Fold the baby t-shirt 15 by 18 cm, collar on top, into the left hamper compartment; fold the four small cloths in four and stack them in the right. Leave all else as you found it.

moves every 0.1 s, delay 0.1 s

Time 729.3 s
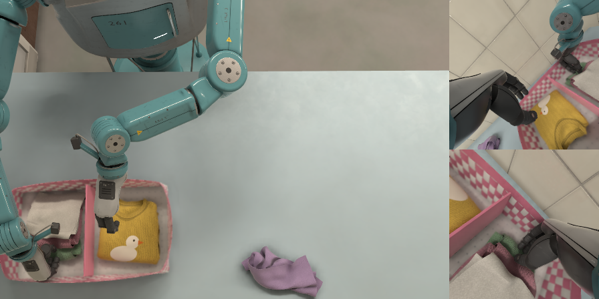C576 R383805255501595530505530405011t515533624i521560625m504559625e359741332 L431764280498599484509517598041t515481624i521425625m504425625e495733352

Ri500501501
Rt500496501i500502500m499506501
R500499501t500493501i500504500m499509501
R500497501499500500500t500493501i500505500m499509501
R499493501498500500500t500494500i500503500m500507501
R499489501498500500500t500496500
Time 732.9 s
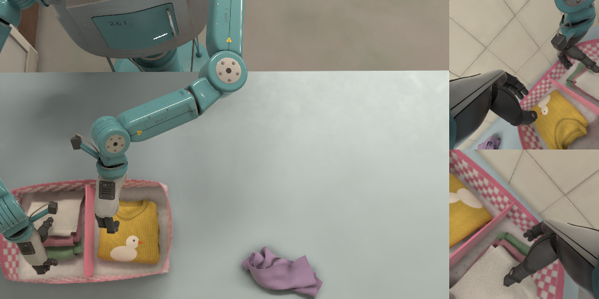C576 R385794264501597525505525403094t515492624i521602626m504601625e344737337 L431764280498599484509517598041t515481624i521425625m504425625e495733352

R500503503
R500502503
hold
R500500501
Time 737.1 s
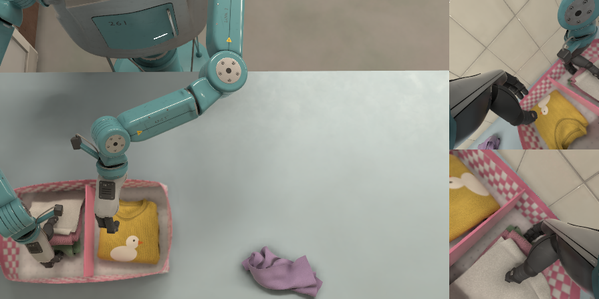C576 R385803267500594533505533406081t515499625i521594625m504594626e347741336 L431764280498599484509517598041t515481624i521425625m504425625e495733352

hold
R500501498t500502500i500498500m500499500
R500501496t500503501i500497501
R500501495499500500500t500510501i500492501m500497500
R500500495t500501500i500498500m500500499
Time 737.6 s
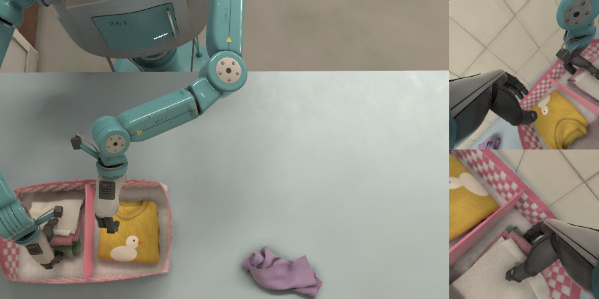C576 R385803266500594533505533406078t515500625i521592626m504594626e348741336 L431764280498599484509517598041t515481624i521425625m504425625e495733352

R500500495t500507500i500495500m500498500
R500500495499500500500t500497499i500504499m500501500
R500501495m500500501
R500501496499500500500i500504500m500501500
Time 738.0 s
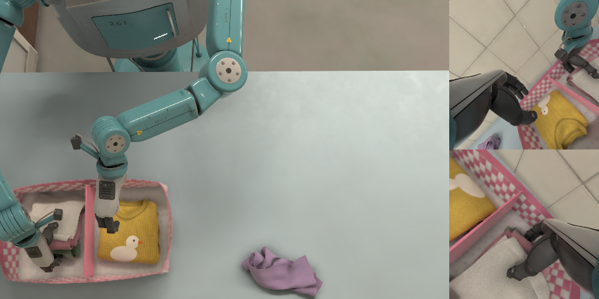C576 R385803264500595532505532405074t515502625i521590625m504593625e350741335 L431764280498599484509517598041t515481624i521425625m504425625e495733352

R500500496t500499500
R500500496499500500500m500500499
R500500497
hold
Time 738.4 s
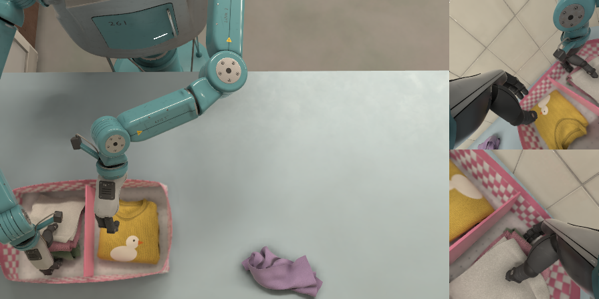C576 R385803262500595531505531405079t515499624i521593626m504593625e351741335 L431764280498599484509517598041t515481624i521425625m504425625e495733352

Rt500502500
hold
Rt500503500
R500498498498500500500
R500496497497500500500
R500493496495501499500
R500491496494500499500
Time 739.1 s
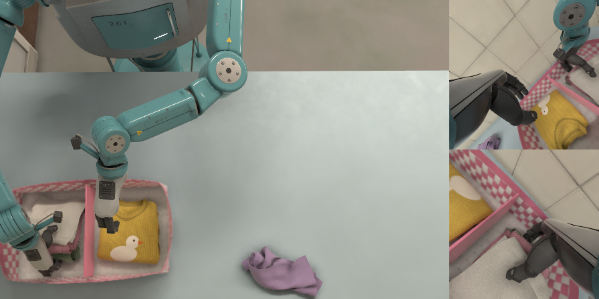C576 R385802261500596528505528404077t515501624i521593626m504593625e350740335 L431764280498599484509517598041t515481624i521425625m504425625e495733352

R499489498494500500500
R499487499494500500500e487493505
R498484500494500499500t500499500e486491505
R498482500494500499500
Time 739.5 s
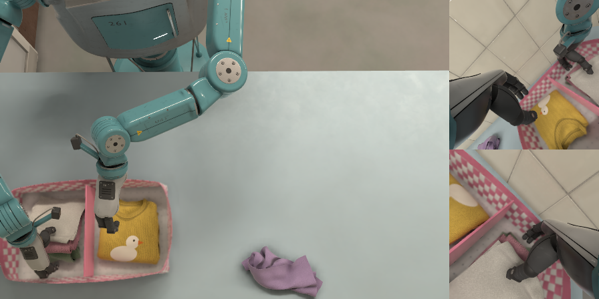C576 R384798259501598520504520402076t515502624i521593626m504593625e346739336 L431764280498599484509517598041t515481624i521425625m504425625e495733352

R498482500494500500500
R498484501494500500500
R498487501495500500500
R498491500
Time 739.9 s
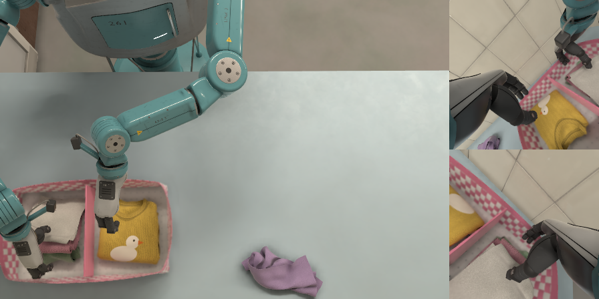C576 R384790259501599511505511401077t515501624i521593626m504593625e341736339 L431764280498599484509517598041t515481624i521425625m504425625e495733352

R500496500499500500500
R500499500
hold
hold
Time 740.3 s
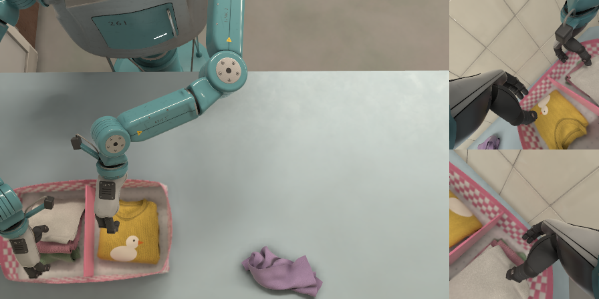C576 R383788259501600508505508400077t515501624i521593626m504593625e339736339 L431764280498599484509517598041t515481624i521425625m504425625e495733352

hold
R501501502
R502503505
R503505509501500500500
R504506512502500500500
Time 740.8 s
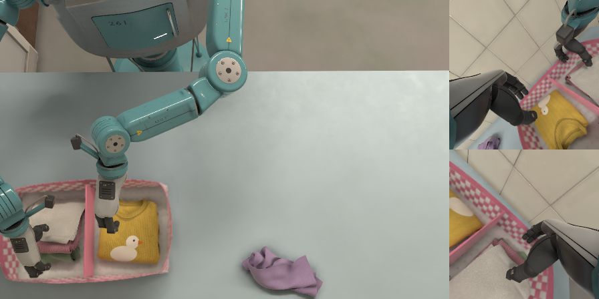C576 R384789261501600509505509400077t515501624i521593626m504593625e338736340 L431764280498599484509517598041t515481624i521425625m504425625e495733352

R504506513
R505506514501500499500
R505506514502500499500
R505506513
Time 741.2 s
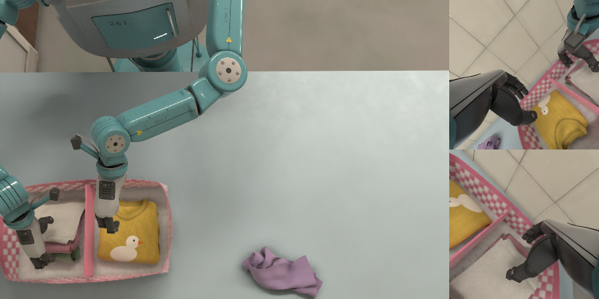C576 R386791267502599511505511401077t515501624i521593626m504593625e336737342 L431764280498599484509517598041t515481624i521425625m504425625e495733352

R504505510
R502503507501500500500
hold
hold
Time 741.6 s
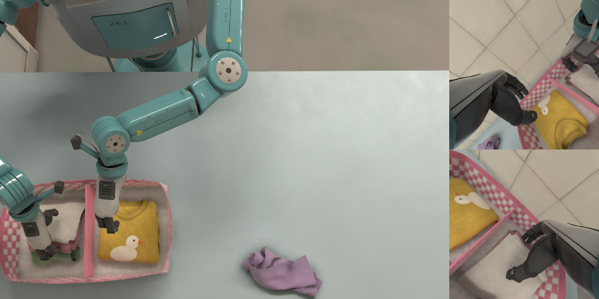C576 R387793270502599512505512401077t515501624i521593626m504593625e335738343 L431764280498599484509517598041t515481624i521425625m504425625e495733352

hold
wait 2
R500501500
hold
R500503500
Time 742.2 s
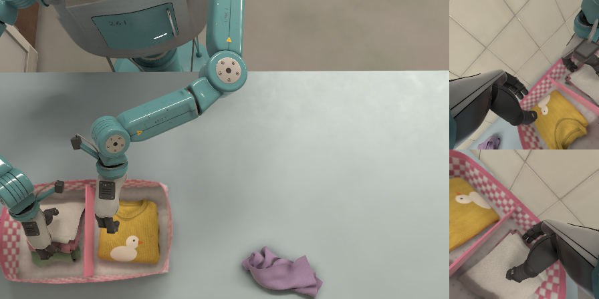C576 R387793270502599512505512401077t515501624i521593626m504593625e335738343 L431764280498599484509517598041t515481624i521425625m504425625e495733352

R501504500
R500505500
R500506501
R500506501500499501500
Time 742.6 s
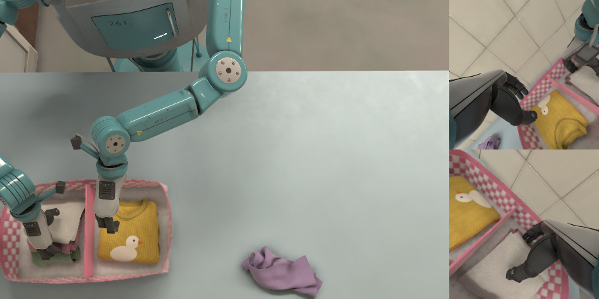C576 R387795270502599512505512401077t515501624i521593626m504593625e335738343 L431764280498599484509517598041t515481624i521425625m504425625e495733352

R500506500
R500506500500500500500m500499501
R500506501
R501506501
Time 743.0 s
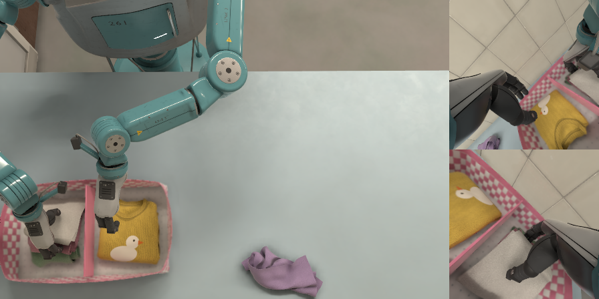C576 R387798271501599512505512401077t515501624i521593626m504593625e336740343 L431764280498599484509517598041t515481624i521425625m504425625e495733352

R500507500
R500507500
R500507501i501500499
R500499500
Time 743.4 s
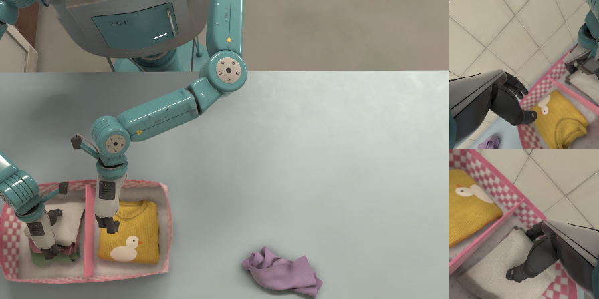C576 R387800271501599512505512401077t515501624i521593625m505593626e336741343 L431764280498599484509517598041t515481624i521425625m504425625e495733352

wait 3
Ri501500501
Rm499500499
R500500500t500497500i501502501m499503499
R500496500t500495500i501505500m499506499
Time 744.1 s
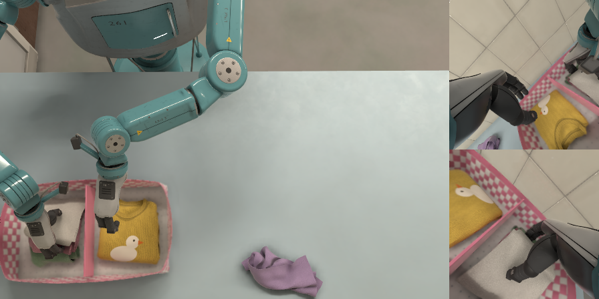C576 R387799271501599512505512401077t515501624i521593625m504593625e336740343 L431764280498599484509517598041t515481624i521425625m504425625e495733352

R500492500t500496500i501506500m499506500
R500488500m499505500
R499487499i500503500
R499488499i499499500m501499500
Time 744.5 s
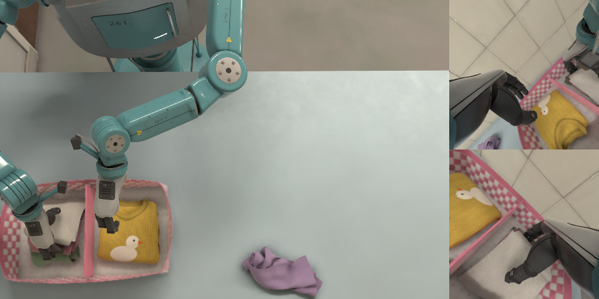C576 R387796271501599512505512401087t515496624i522599626m503599625e335739343 L431764280498599484509517598041t515481624i521425625m504425625e495733352

R499491498
R499496497501500500500i499498500
R498500495502500500500
R496501493503500501500
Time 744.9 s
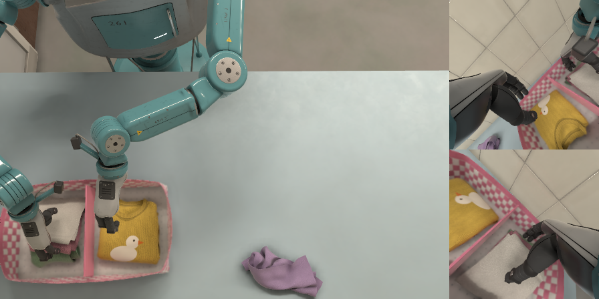C576 R387792270501599513505513401086t515496624i521597626m504598625e336738342 L431764280498599484509517598041t515481624i521425625m504425625e495733352

R496501492504500501500
R495502491505500500500
R496502492504500500500
R497501494503500500500
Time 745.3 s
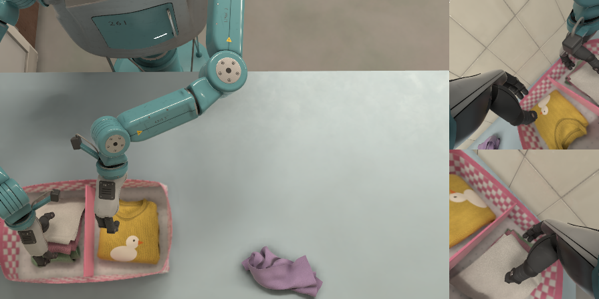C576 R385793267501598519505519402086t515496624i521597626m504598625e339738340 L431764280498599484509517598041t515481624i521425625m504425625e495733352

R498501496502500500500
hold
hold
hold
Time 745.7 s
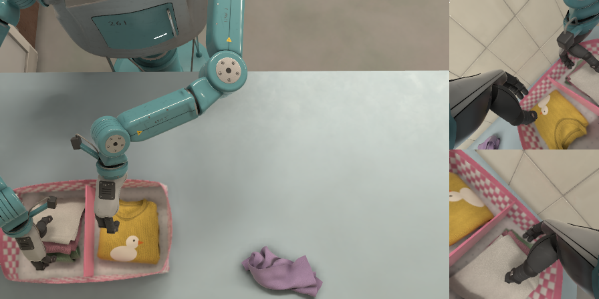C576 R384793265501598522505522403086t515496624i521597626m504598625e341738339 L431764280498599484509517598041t515481624i521425625m504425625e495733352

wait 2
R500502500
R500503500
R500504500
R500504500
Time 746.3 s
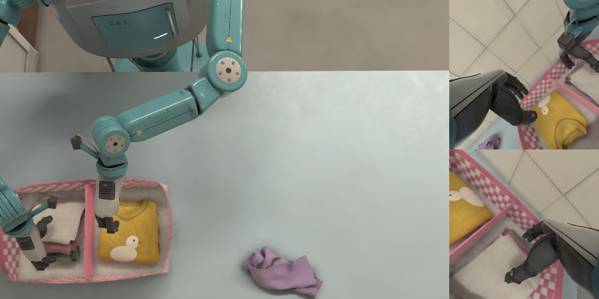C576 R384794265501598522505522403086t515496624i521597626m504598625e341738339 L431764280498599484509517598041t515481624i521425625m504425625e495733352

R500505500
R500506500
R500506500
R500506500
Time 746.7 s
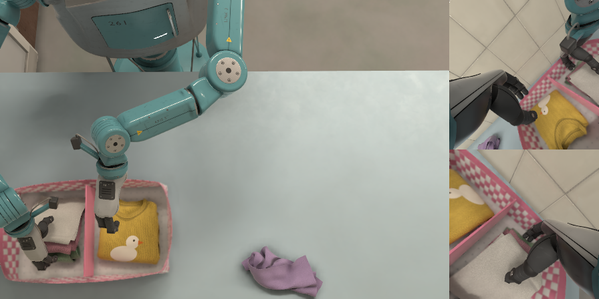C576 R384796265501598522505522403086t515496624i521597626m504598625e341739339 L431764280498599484509517598041t515481624i521425625m504425625e495733352

R500506500
R500506500
R500506500
R500506500
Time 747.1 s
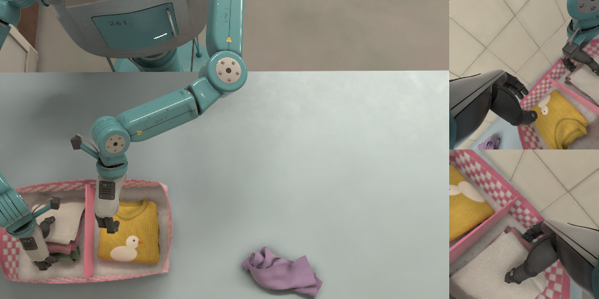C576 R384799265501598522505522403086t515496624i521597626m504598625e342740339 L431764280498599484509517598041t515481624i521425625m504425625e495733352

R500506500
R500505500
R500504500m500499501
R500504500
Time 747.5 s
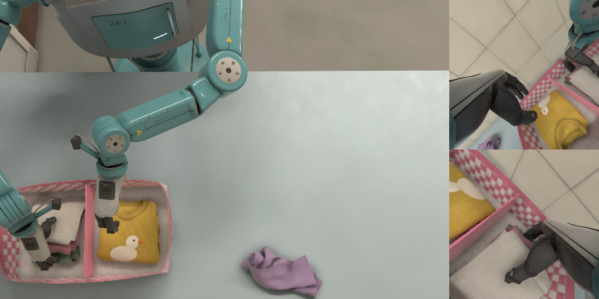C576 R384801265501598522505522402086t515496624i521598626m504598625e342741339 L431764280498599484509517598041t515481624i521425625m504425625e495733352

R500504500
hold
R500500500500500500500
hold
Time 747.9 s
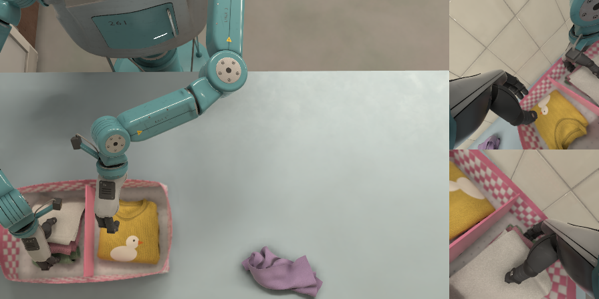C576 R384801265501598521505521402086t515496624i521598625m504597625e342741339 L431764280498599484509517598041t515481624i521425625m504425625e495733352

R500501501501500500500m499501500
Ri501499500
hold
hold
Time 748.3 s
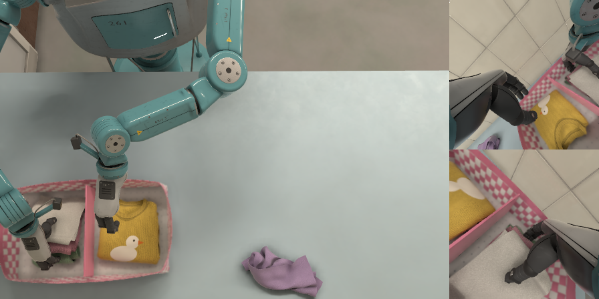C576 R384801265500598521505521402086t515496624i521597625m504598625e342741339 L431764280498599484509517598041t515481624i521425625m504425625e495733352

hold
R500501499502500500500t500502500i500499500m500499500
R500501497504500500500t500506500i500495500m500495500
R500501496504500500500
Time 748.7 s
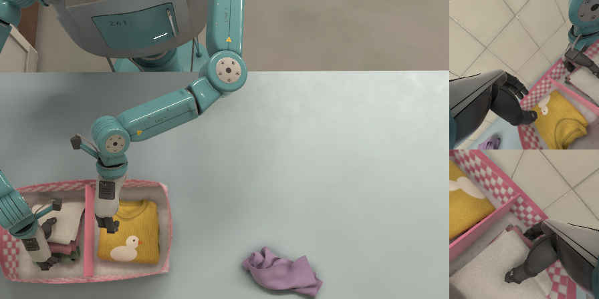C576 R384802265501597524505524403082t515498624i522595625m504597625e344741338 L431764280498599484509517598041t515481624i521425625m504425625e495733352

R500501497m500495500
R500502497502500500500t500507500i500496500
R500502497t500501500i500499500
Rm501498500
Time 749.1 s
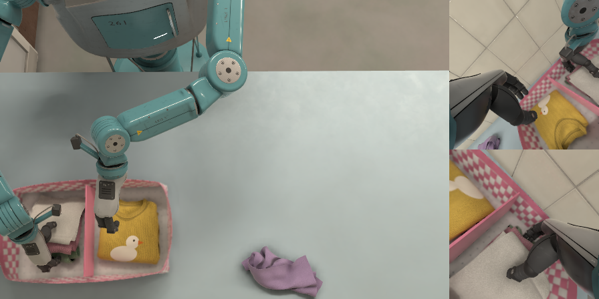C576 R384802263501596527505527404072t515504624i521591625m504592625e346741337 L431764280498599484509517598041t515481624i521425625m504425625e495733352

Rt500497500
hold
Ri499500500
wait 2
R500501501499500501500t500502500i500499500
R500502501497500501500t500501500m499499500
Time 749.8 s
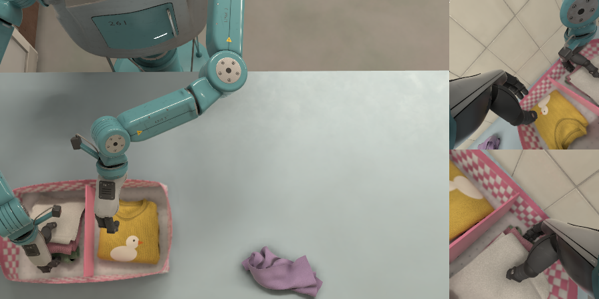C576 R384802263500596527505527404075t515502624i521591625m505591625e347741337 L431764280498599484509517598041t515481624i521425625m504425625e495733352

R500503501495500500500t500501500
R500503501494500499500
Ri501500500
R500502501i501500500
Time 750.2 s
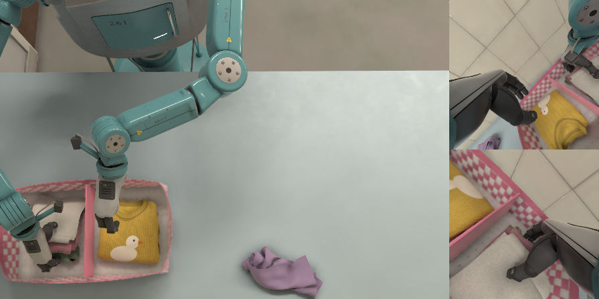C576 R384803263500598520505520402073t515503624i521590625m504590625e343742339 L431764280498599484509517598041t515481624i521425625m504425625e495733352

Rt500501500
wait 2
R500501499501500500500t500504500i500497500m500497500
R500501498502500500500t500506500i500495500m500495500
R500501497502500500500i500494500
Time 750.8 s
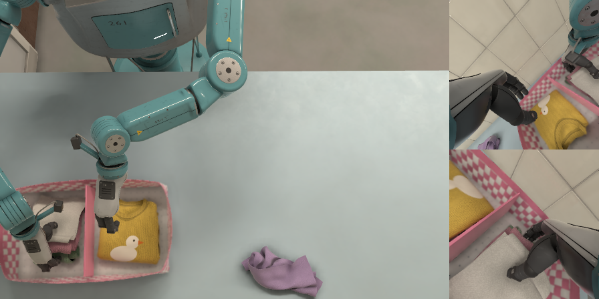C576 R384803263501598521505521402069t515505624i521588625m504588625e344742338 L431764280498599484509517598041t515481624i521425625m504425625e495733352

R500501497t500502500i500499500m501500500
R500501497501500500500t500510500i500495500m500497500
R500501497t500503500i500498500m500498500
Rt500508500i500495500m500497500
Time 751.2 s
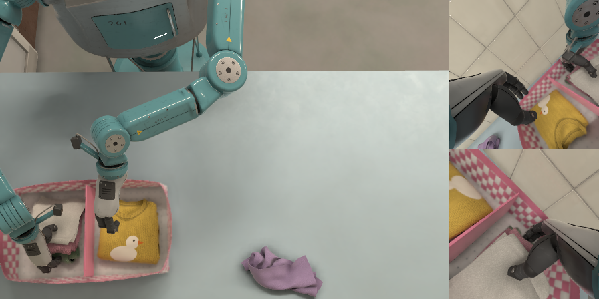C576 R384803262501597523505522403062t515508624i521585625m504585625e346742337 L431764280498599483509517598041t515481624i521425625m504425625e495733352

R500501499t501517499i500489500m500494500
Rt500505500i500497500m500499500
Rt500499500i500502500
Rt500495500i500506500
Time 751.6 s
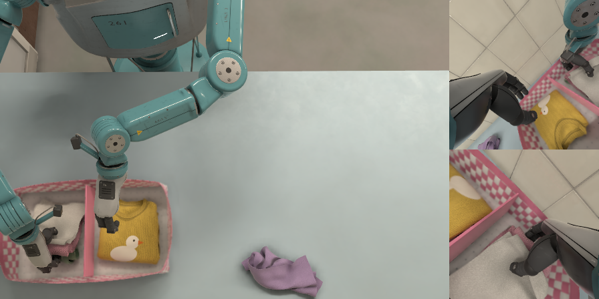C576 R384803262501597522505522403055t515512624i521581625m504584625e346742337 L431764280498599483509517598041t515481624i521425625m504425625e495733352

Rt500496500
Ri500503500
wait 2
R500499499
R500496499m500500501
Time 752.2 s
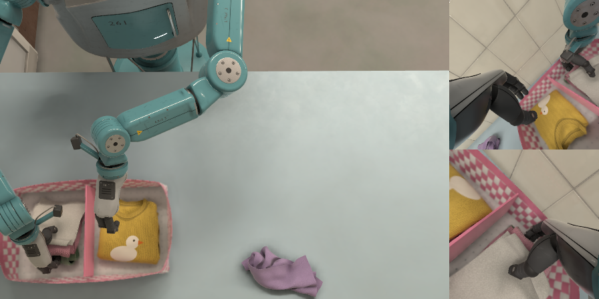C576 R384803262501597522505522403061t515508624i521585625m504584625e346742337 L431764280498599484509517598041t515481624i521425625m504425625e495733352

R500492499499500500500t501501501
R500489499498500500500i500499500
R498486499497500500500m500499500
R495485499496500499500
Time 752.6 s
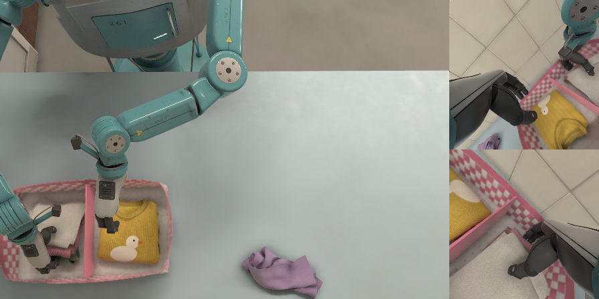C576 R384800261501598521505521402062t515508625i521585625m504584626e345741337 L431764280498599484509517598041t515481624i521425625m504425625e495733352

R492483500495500498500t500501499i500499500m500500499
R489482502494499497500
R486480502493499497500
R484480502492499497500t499500500
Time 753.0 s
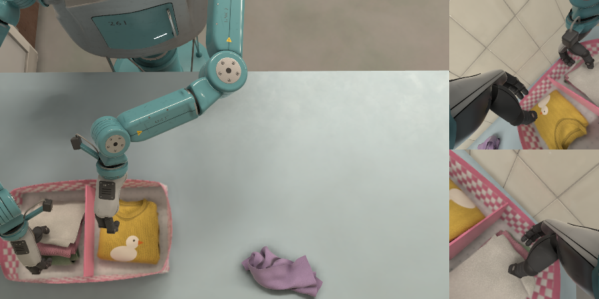C576 R381793261503599514506514401059t516510624i521584625m504584625e339739340 L431764280498599484509517598041t515481624i521425625m504425625e495733352

R485480502492498496500
R484482502492498496500
R485483501493499497500
R487486501494499497500
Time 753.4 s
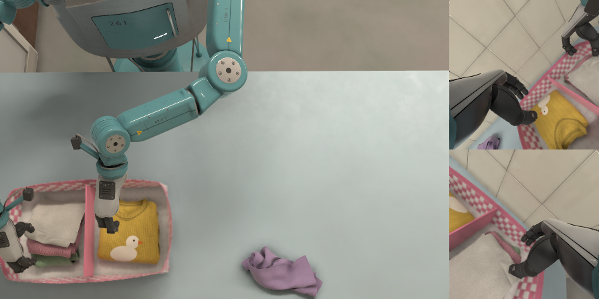C576 R374783261508600500509500400059t515510624i521584625m504584625e328736348 L431764280498599484509517598041t515481624i521425625m504425625e495733352

R491490501495499498500
R494494501497499499500
R497497500
hold
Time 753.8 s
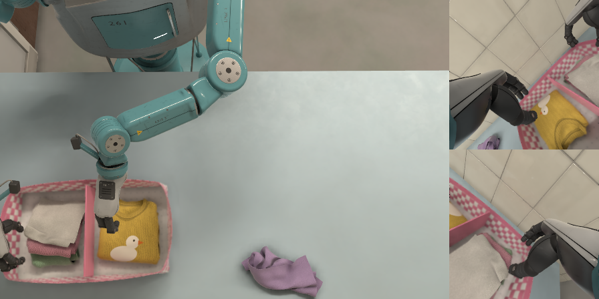C576 R370780262511599495510494401059t515510624i521584625m504584625e325735351 L431764280498599484509517598041t515481624i521425625m504425625e495733352

hold
R502501501500501500500t500506500i500494500m500495500
R504501501501502501500t500511500i500489500m500489500e502497497
R507503502503502501500t500507500i500496500m500498500
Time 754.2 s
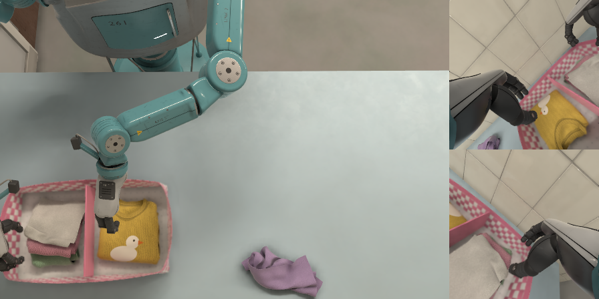C576 R371780262510599495509494401053t515513624i521581625m504582625e325735351 L431764280498599484509517598041t515481624i521425625m504425625e495733352

R509503502504503502500t501500500i500499500m500499500
R511504502505504502500t500502500i500497500m500496500
R512505502505505502500t501509499i500492499m500495500
R511506503505505502500t500501500i500498500m500499500
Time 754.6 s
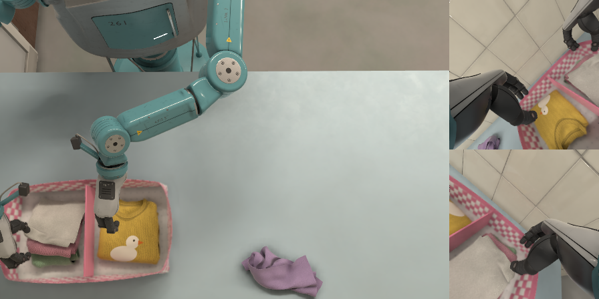C576 R375782263507600501503501400039t515520624i521574625m504575625e329735347 L431764280498599484509517598041t515481624i521425625m504425625e495733352

R510506503504504502500t500502500i500498500m500499500
R509506502504503503500t499498500i500501500
R509508502505503502500m500498500
R508510501505504502500
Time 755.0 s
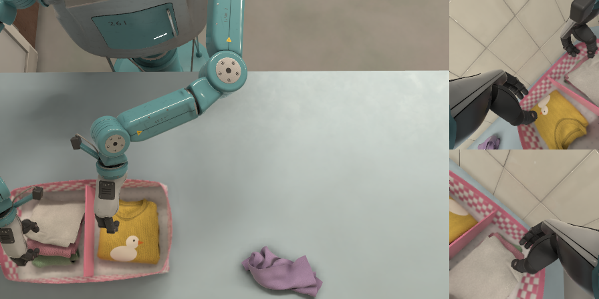C576 R379784264504600508498508400037t515521624i521573625m504574625e333736343 L431764280498599484509517598041t515481624i521425625m504425625e495733352

R507511501505504502500
R506509501504503501500
R504506501503502501500
R502504500
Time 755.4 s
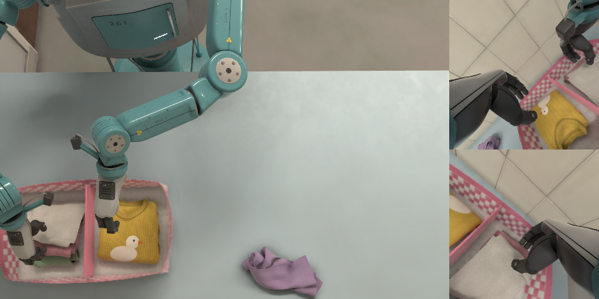C576 R382788265503599514493514401038t515520624i521573625m504573625e337737341 L431764280498599484509517598041t515481624i521425625m504425625e495733352

hold
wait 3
R500501500
R500503500
R500505500
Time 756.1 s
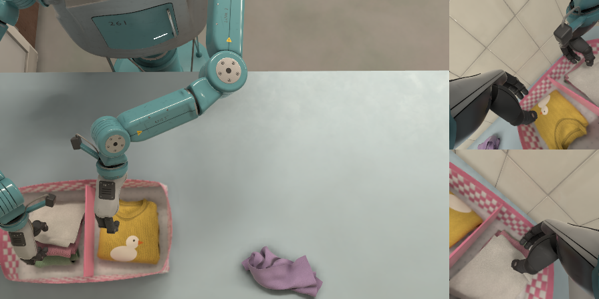C576 R382789265503599514492514401038t515520624i521573625m504573625e338738341 L431764280498599484509517598041t515481624i521425625m504425625e495733352

R500506501
R500506501
R500506500
R500506500
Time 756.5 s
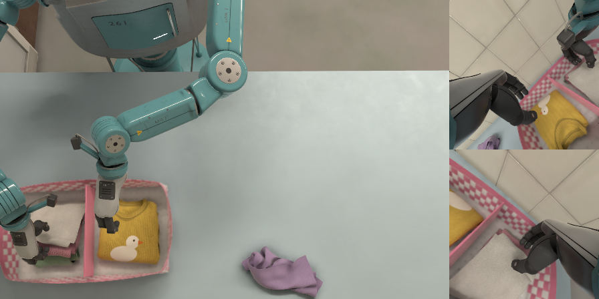C576 R382791265503599514492514401038t515520624i521573625m504573625e338739341 L431764280498599484509517598041t515481624i521425625m504425625e495733352

R501506500
R500506500
R500506500
R500506500
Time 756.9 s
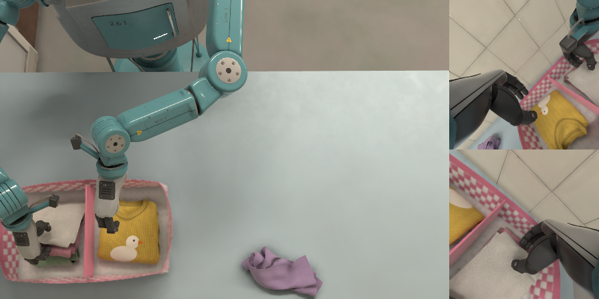C576 R382794265503599514492514401038t515520624i521573625m504573625e338739341 L431764280498599484509517598041t515481624i521425625m504425625e495733352

R500506500
R500506500500499500500
R500506500
R500506500
